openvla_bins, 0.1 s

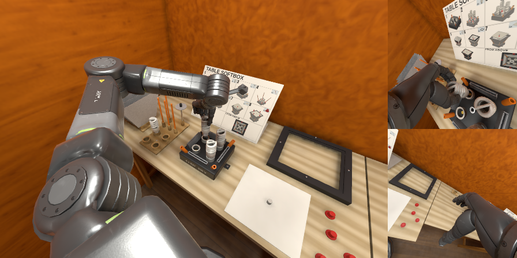R 460 128 117, 2 72 69, 72 -49 49, 96, tips 15 -12 123, 21 106 124, 4 106 125, -13 107 122, -28 104 102. L 54 -41 641, 2 72 69, 31 65 -69, 34, tips 16 -21 124, 24 -70 125, 6 -71 125, -10 -43 56, -22 -42 51. Base. Head 46 42. Camera 1397, -2 -72 -69

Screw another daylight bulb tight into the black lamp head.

128 128 128 128 128 128 255 128 128 128 128 128 128 128 128 128 128 128 128 128 128 128 127 128 128 128 128 128 51 128 128 128 128 128 128 128 128 128 128 128 128 128 128 128 128 128 128 128 128
